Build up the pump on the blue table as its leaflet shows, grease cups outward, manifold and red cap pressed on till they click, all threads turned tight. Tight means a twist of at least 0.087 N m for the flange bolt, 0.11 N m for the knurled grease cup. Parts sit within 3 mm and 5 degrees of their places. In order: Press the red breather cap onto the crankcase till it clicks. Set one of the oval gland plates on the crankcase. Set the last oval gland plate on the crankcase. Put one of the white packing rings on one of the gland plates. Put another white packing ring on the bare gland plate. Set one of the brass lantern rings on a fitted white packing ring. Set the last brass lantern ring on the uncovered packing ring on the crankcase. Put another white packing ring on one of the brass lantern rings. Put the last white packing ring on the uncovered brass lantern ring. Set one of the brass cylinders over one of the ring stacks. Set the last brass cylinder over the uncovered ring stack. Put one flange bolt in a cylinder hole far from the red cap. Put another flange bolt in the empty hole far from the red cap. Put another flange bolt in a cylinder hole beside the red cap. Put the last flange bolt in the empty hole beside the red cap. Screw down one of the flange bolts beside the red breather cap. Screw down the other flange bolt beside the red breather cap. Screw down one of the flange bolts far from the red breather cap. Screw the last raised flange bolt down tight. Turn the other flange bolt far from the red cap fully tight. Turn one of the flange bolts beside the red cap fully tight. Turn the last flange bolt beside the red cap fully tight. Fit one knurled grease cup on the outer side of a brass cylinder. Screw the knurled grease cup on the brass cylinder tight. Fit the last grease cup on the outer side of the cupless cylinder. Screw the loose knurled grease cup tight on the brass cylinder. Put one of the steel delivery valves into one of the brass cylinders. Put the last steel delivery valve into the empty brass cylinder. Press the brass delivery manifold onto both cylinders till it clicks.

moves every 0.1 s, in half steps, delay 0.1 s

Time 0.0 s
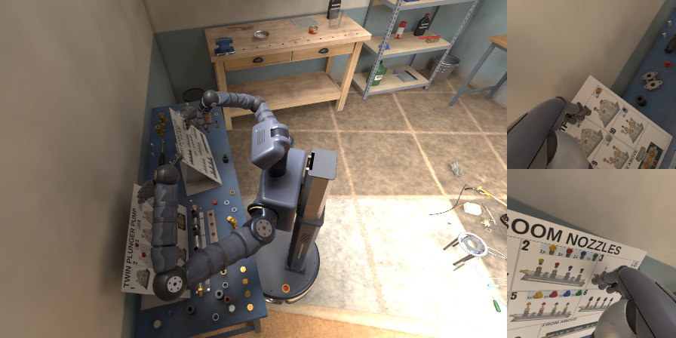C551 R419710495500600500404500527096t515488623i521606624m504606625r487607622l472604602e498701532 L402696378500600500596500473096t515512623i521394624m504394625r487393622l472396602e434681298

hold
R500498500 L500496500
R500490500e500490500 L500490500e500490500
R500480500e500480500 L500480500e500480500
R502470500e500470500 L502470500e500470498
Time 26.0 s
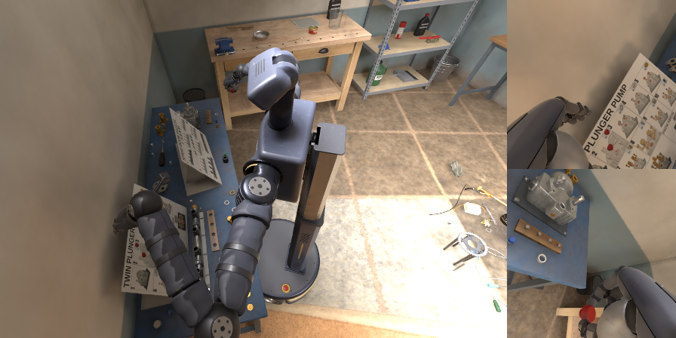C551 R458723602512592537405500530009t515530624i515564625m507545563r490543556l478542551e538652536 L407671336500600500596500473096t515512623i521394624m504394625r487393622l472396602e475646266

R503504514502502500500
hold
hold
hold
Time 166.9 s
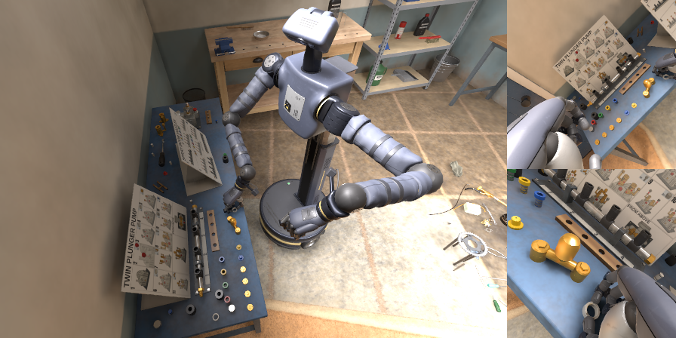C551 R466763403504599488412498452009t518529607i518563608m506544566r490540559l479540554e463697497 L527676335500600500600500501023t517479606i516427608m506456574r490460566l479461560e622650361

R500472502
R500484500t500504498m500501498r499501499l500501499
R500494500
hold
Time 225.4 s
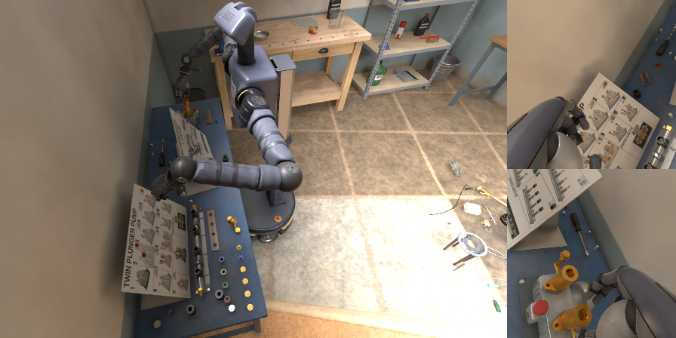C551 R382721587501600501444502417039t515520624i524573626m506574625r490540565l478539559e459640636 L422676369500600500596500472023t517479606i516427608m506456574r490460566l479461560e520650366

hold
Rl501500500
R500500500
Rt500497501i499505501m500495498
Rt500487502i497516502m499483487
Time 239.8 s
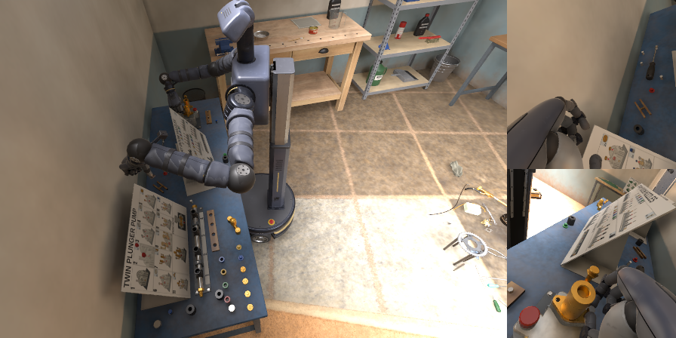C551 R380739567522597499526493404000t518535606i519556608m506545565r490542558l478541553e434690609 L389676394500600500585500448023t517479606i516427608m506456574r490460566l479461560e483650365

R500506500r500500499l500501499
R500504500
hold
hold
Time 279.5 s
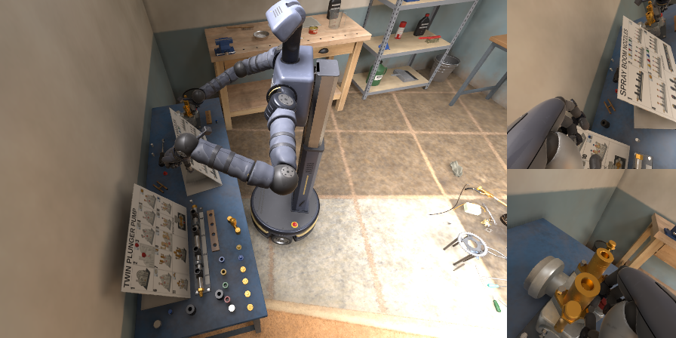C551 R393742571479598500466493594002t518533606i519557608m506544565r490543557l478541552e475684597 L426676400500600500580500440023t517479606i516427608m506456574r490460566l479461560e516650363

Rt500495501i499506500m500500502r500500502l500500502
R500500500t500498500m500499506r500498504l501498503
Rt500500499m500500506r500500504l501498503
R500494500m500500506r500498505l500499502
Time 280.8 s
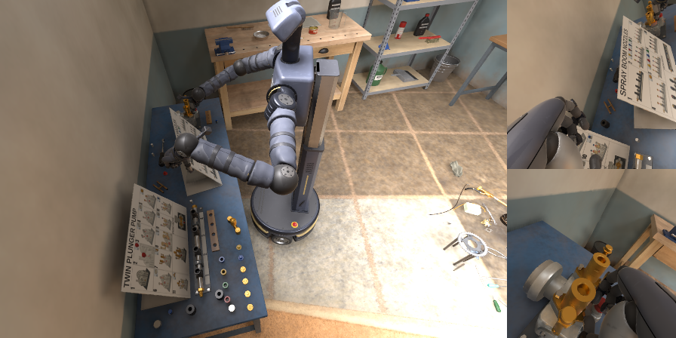C551 R393737572479598500466493594009t518530606i518564608m506543574r490540566l478539559e474681598 L426676400500600500580500440023t517479606i516427608m506456574r490460566l479461560e516650363

R500442500
R500446502
R500460500
R500476500
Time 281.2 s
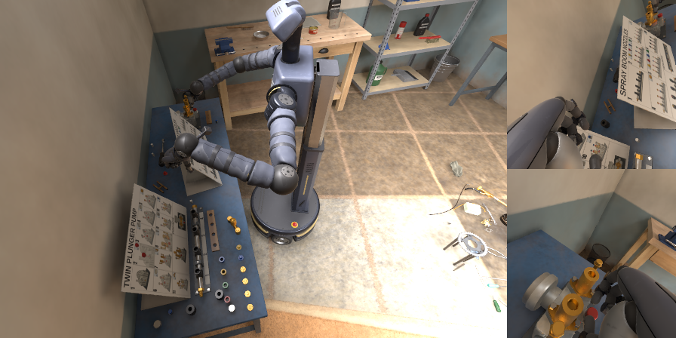C551 R393726572478598500466493594009t518530606i518564608m506543574r490540566l479539559e474678600 L426676400500600500580500440023t517479606i516427608m506456574r490460566l479461560e516650363

hold
R500498500
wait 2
Rt500500502i500501502
Rt500493509i498510510
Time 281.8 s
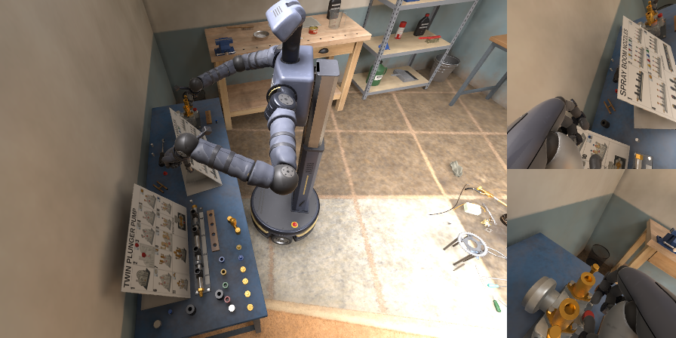C551 R393724572479598500466493594009t518530606i518564609m506543574r490540566l479539559e473677600 L426676400500600500580500440023t517479606i516427608m506456574r490460566l479461560e516650363

Rt501479517i497525517
Rt501466515i498534513
Rt499468508i500527505
Rt497478501i501517499
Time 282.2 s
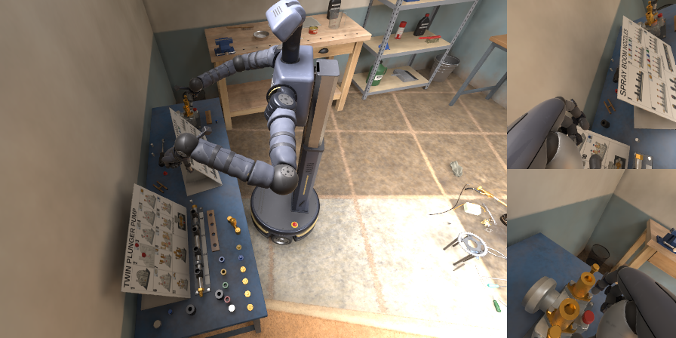C551 R393724572479598500466493594058t519498625i515599625m506543574r490540566l479539559e473677600 L426676400500600500580500440023t517479606i516427608m506456574r490460566l479461560e516650363

Rt496490498
Rt498496499i500503499
hold
R500498500t500506501i500498501
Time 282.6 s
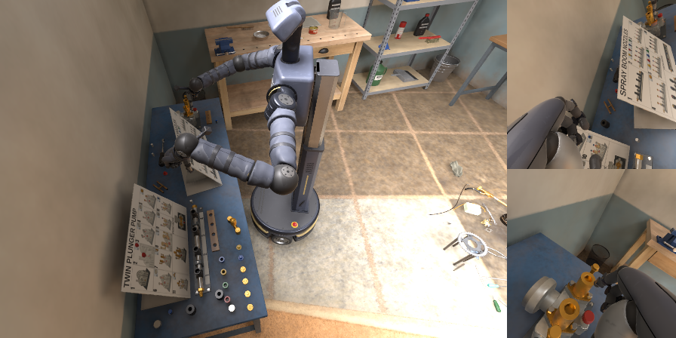C551 R393724572479598500466493594071t515488623i515604624m506543574r490540566l479539559e473677600 L426676400500600500580500440023t517479606i516427608m506456574r490460566l479461560e516650363

R500484500t500516501i500489501e499488506
R500466500t500515501i500488501e495480507
R500438502498498500500t500512500i500488500e497472513
R502418502496498501500t500513500i500489500e497466515
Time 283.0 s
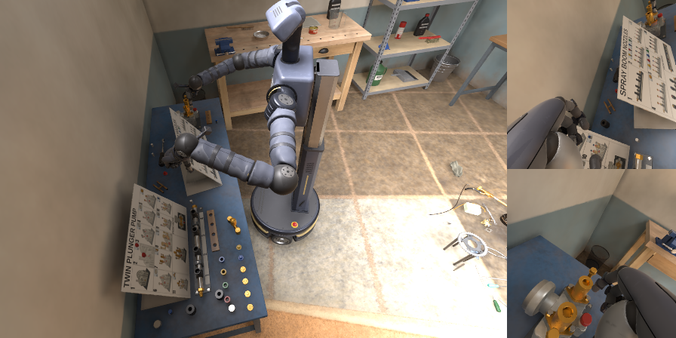C551 R393717571478598499465494594049t515504624i515591626m506543574r490540566l479539559e473674602 L426676400500600500580500440023t517479606i516427608m506456574r490460566l479461560e516650363

R502430502495498503500t500514500i500489500e499472515
R502468498494498501500t500513500i500489500
R502524500494498501500t500510500i500489500
R500572500494498501500t500509500i500488500
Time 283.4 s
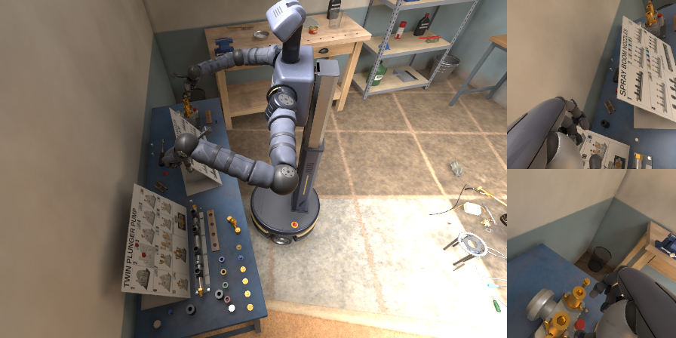C551 R393709571477597495464497593026t515519624i515577626m506543574r490540566l479539559e473671604 L426676400500600500580500440023t517479606i516427608m506456574r490460566l479461560e516650363

R500594502496496501500t500508500i500488500
R500586502496498503500t500509500i500489500e514532499
R500568502496498503500t500503500i500494500
R500554500t500504500i500496500
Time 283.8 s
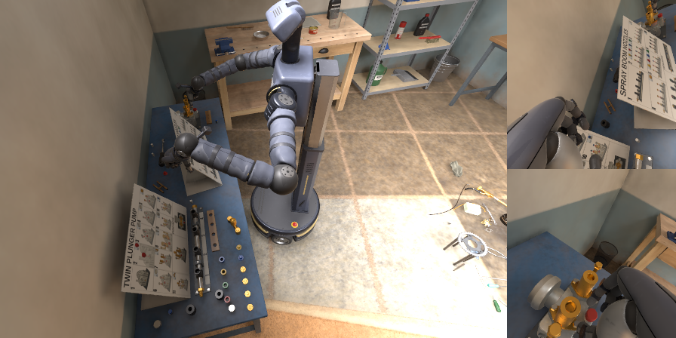C551 R393727571476597491462499593010t515528625i516564626m506543574r490540566l479539559e476678604 L426676400500600500580500440023t517479606i516427608m506456574r490460566l479461560e516650363

R502540500498500500500t500501499i500496499
R502530500498500500500t500507498i501492498m500500499r500500499l500500499
R500516500t500501500i500499500m500500501r500500501l500499500
R500506500t500505499i500496499m500500499r500500499l500500499
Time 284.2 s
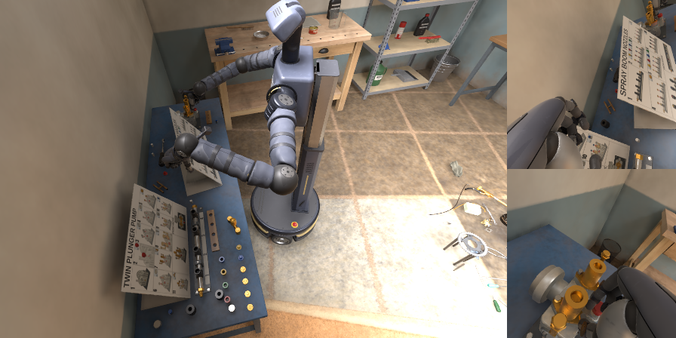C551 R393734571476597490462500593003t515532623i516558625m506543574r490540565l479539559e477682603 L426676400500600500580500440023t517479606i516427608m506456574r490460566l479461560e516650363

Rt500499501i499504501m500500501r500500501l500500501
hold
R500500500
R500510502
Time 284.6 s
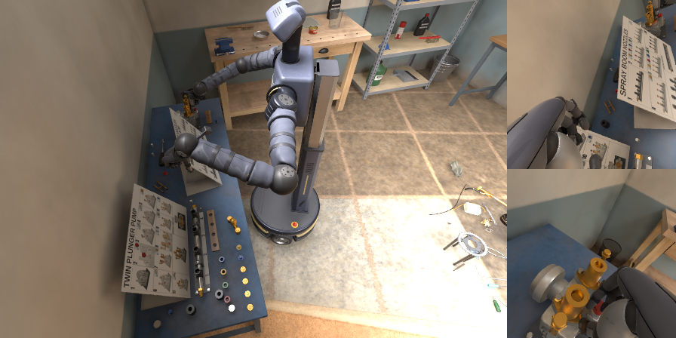C551 R393734571476597490462500593006t515532624i515561625m506544575r490540566l479539560e477682603 L426676400500600500580500440023t517479606i516427608m506456574r490460566l479461560e516650363

R500520502
R500518500
hold
hold
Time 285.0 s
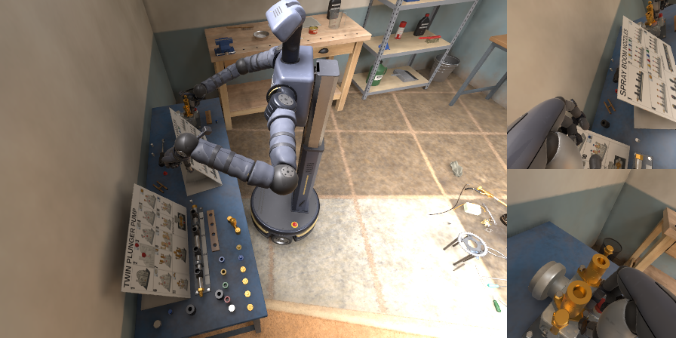C551 R393737571476597490462500593006t515531624i515562625m506544575r490540566l479539560e478683602 L426676400500600500580500440023t517479606i516427608m506456574r490460566l479461560e516650363

hold
R503500485
R506500472
R514500470
R520500479
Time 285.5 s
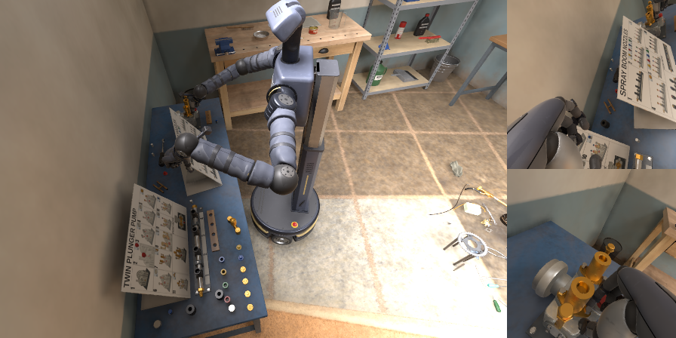C551 R393737568476597491463500593009t515531624i515567627m506544575r490540566l479539560e477684601 L426676400500600500580500440023t517479606i516427608m506456574r490460566l479461560e516650363

R523502501i501492498
R518502519i502488497e515492523
R492498522i502490498
R471498516i500498500
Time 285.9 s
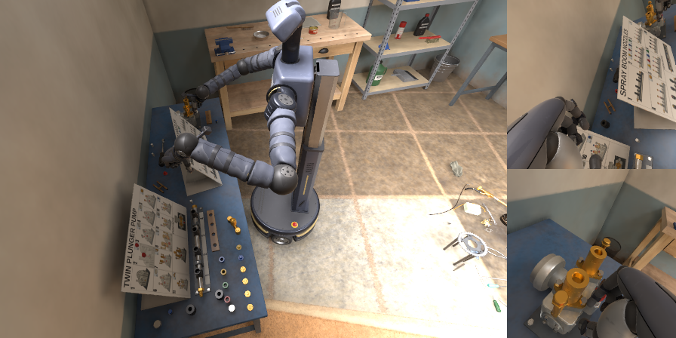C551 R397737570476597490462500593006t515531624i516561625m506544575r490540566l479539560e479683603 L426676400500600500580500440023t517479606i516427608m506456574r490460566l479461560e516650363

R476502493i499502501
R495502476
R513500473
R523498481
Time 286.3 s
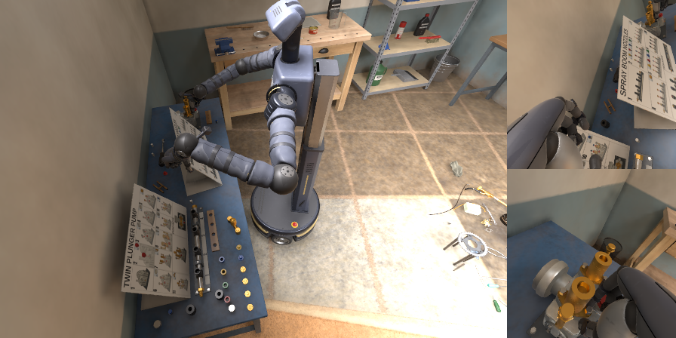C551 R393737568476597490463500593009t515531624i515567626m506544575r490540566l479539560e477683600 L425676400500600500580500440023t517479606i516427608m506456574r490460566l479461560e516650363

R525502501i501492498
R518502519i502488498
R492500522i502490498
R471500516i500498500
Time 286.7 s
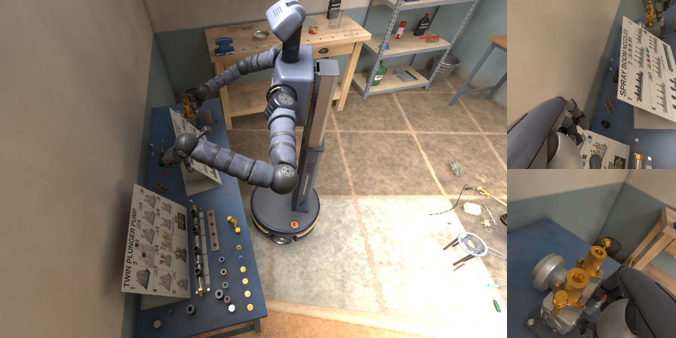C551 R397737570476597490462500593006t515531624i516561625m506544575r490540566l479539560e479684603 L426676400500600500580500440023t517479606i516427608m506456574r490460566l479461560e516650363

R476500495i499502500
R495498476e487496486
R513498473
R522498479
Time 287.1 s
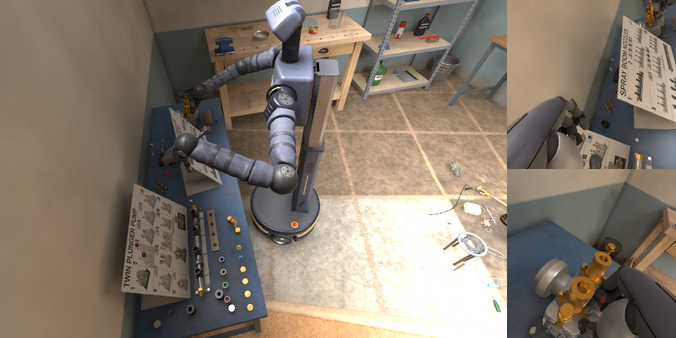C551 R393737568476597490463500593009t515531624i515567626m506544575r490540566l479539560e477683601 L425676400500600500580500440023t517479606i516427608m506456574r490460566l479461560e516650363

R525502501i501492499
R518502519i502488498
R493500524i502490498
R471500516i500497499
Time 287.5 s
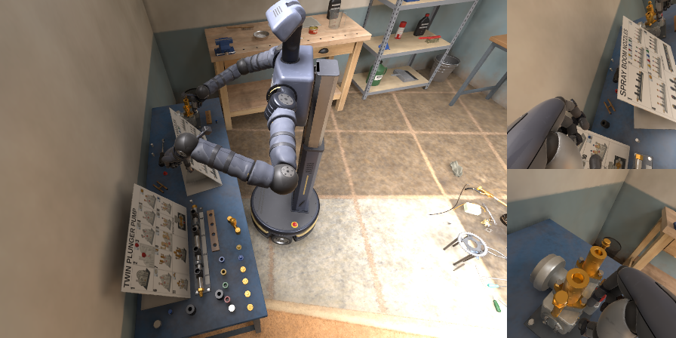C551 R397737570476597490462500593006t515531624i516561625m506543575r490540566l479539560e479683603 L426676400500600500580500440023t517479606i516427608m506456574r490460566l479461560e516650363

R476500495i500501500
R495500475i499503501
R512500471
R522500479
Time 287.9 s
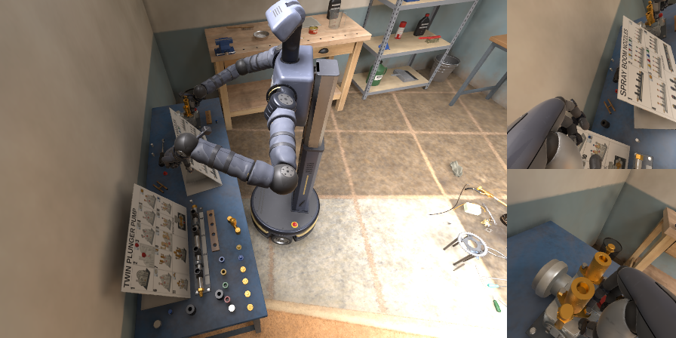C551 R393737568476597491462500593009t515531624i515567626m506544575r490540566l479539560e477684600 L425676400500600500580500440023t517479606i516427608m506456574r490460566l479461560e516650363

R525502501i501492499
R521504520i501488498e515494525
R495500524i501489498
R471498518i501496499
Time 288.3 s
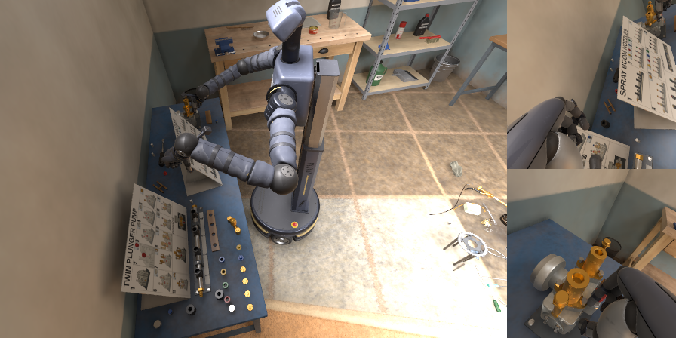C551 R397737570476597490462500593006t515531624i515562626m506544575r490540566l479539560e479683603 L426676400500600500580500440023t517479606i516427608m506456574r490460566l479461560e516650363

R474500493i500501500
R495502475
R514500470
R523500481i500498499
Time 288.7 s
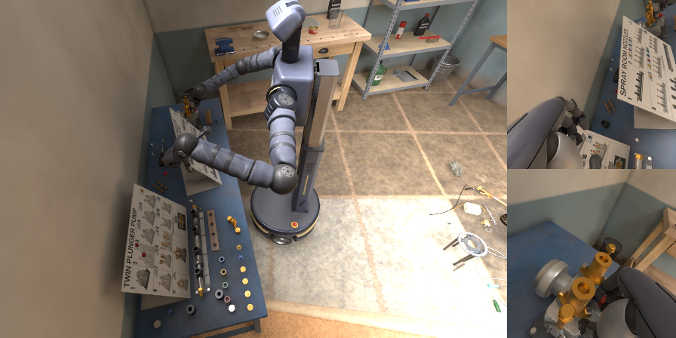C551 R393737568476597490462500593009t515531624i515567626m506544575r490540566l479539560e477683600 L425676400500600500580500440023t517479606i516427608m506456574r490460566l479461560e516650363

R525502503i501492498
R521502520i501488498
R494500522i501489498
R471500516i500497500
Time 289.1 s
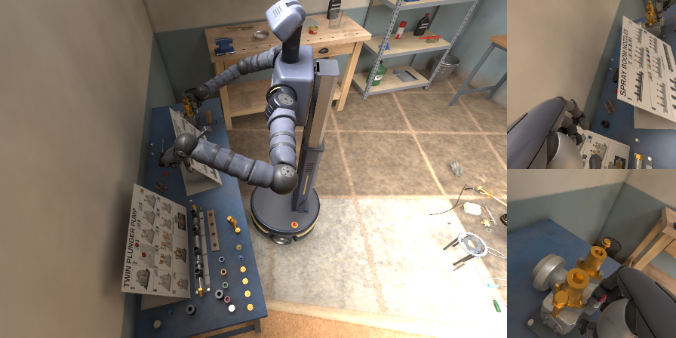C551 R397737570476597490462500593006t515531624i516562625m506543575r490540566l479539560e479684603 L426676400500600500580500440023t517479606i516427608m506456574r490460566l479461560e516650363

R476500495i500501500e483492485
R495498476
R512498471i500501500
R522500479
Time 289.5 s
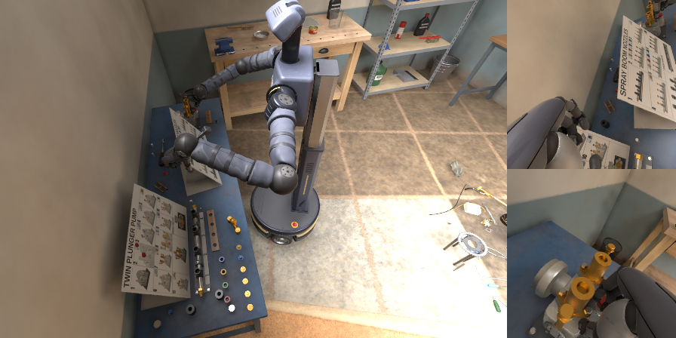C551 R393737568476597491463500593009t515531624i515567626m506544575r490540566l479539560e477683601 L425676400500600500580500440023t517479606i516427608m506456574r490460566l479461560e516650363

R525502501i500492499
R519502521i501488498
R495500524i501489498
R471500518i500497499
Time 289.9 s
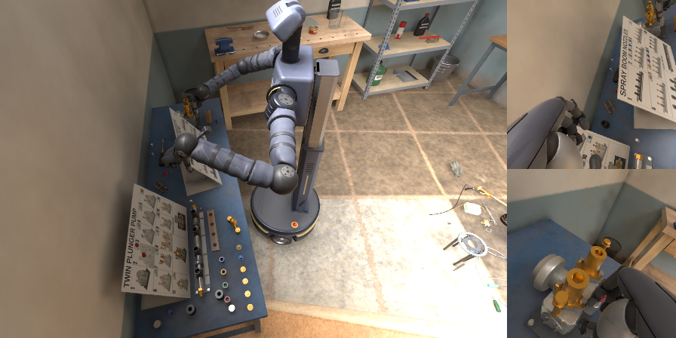C551 R397737570476597490462500593006t515531624i515562625m506543575r490540566l479539560e479683603 L426676400500600500580500440023t517479606i516427608m506456574r490460566l479461560e516650363

R473500508i500501500
Ri500503501
hold
R502498502
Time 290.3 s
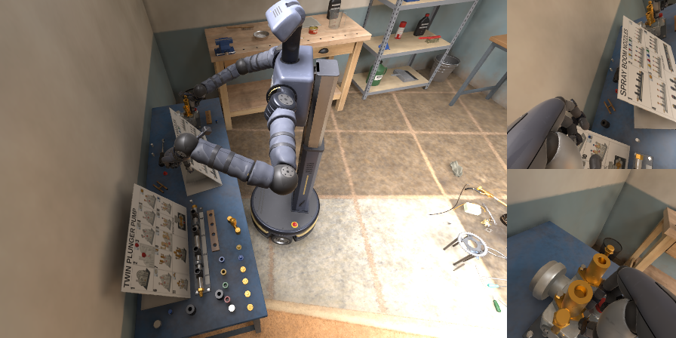C551 R393737571476597490462500593006t515532624i516561625m506544575r490540566l479539560e478683602 L425676400500600500580500440023t517479606i516427608m506456574r490460566l479461560e516650363

hold
hold
R501502485
R506502470
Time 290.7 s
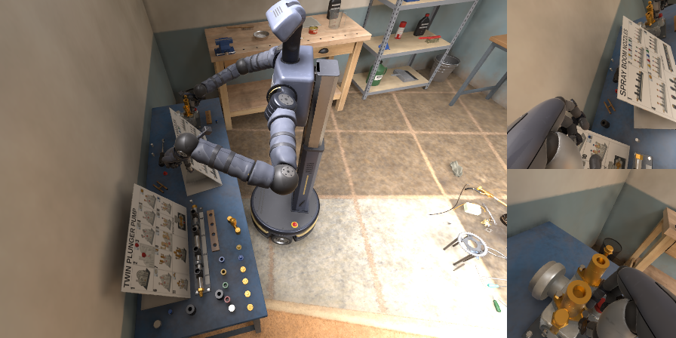C551 R393737571476597490462500593006t515532624i516562626m506544575r490540566l479539560e478683601 L426676400500600500580500440023t517479606i516427608m506456574r490460566l479461560e516650363

R514500470
R520500479i500497499e503498504
R523502501i500492498
R518502519i501488497
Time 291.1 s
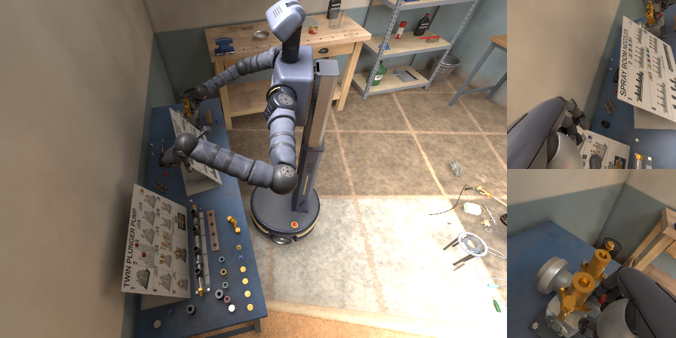C551 R395737567475597491463499593011t515532624i515571627m506544575r490540566l479539560e478683602 L425676401500600500580500440023t517479606i516427608m506456574r490460566l479461560e516650363

R494500522i501489498
R473500516i500497500
R474500495i500501501
R493500477i500503501
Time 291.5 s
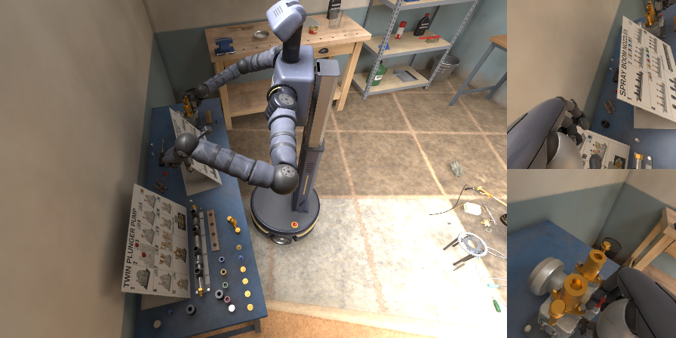C551 R393737571476597490462500593005t515531624i516560625m506544575r490540566l479539560e478683601 L426676400500600500580500440023t517479606i516427608m506456574r490460566l479461560e517650363

R512498471i500502500
R522500479i500498499
R525502501i500492498
R521502520i501487497
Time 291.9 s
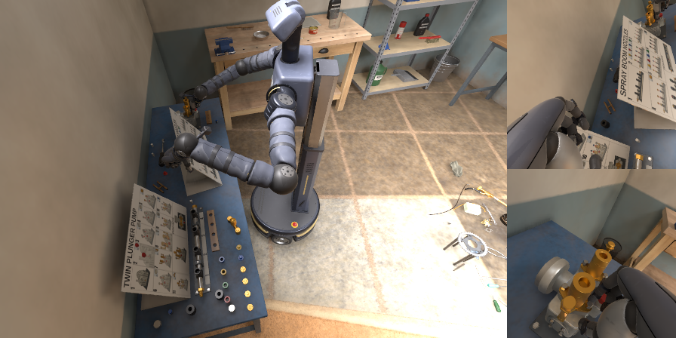C551 R395737567476597491462499593011t515532624i514572627m506544575r490540566l479539560e478684602 L425676400500600500580500440023t517479606i516427608m506456574r490460566l479461560e516650363

R495500524i501489498
R471500516i500497500e489488496
R474500493i500502501
R493500477
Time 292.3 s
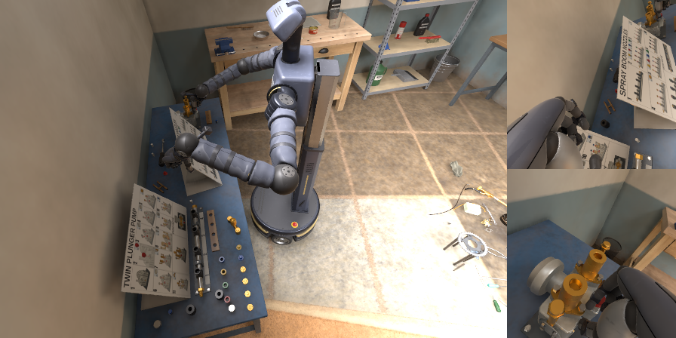C551 R393737571476596490462500593005t515531624i516560625m506543575r490540566l479539560e477683602 L426676400500600500580500440023t517479606i516427608m506456574r490460566l479461560e517650363

R515500472
R524500479
R525502501i500492498
R519502521i501487498
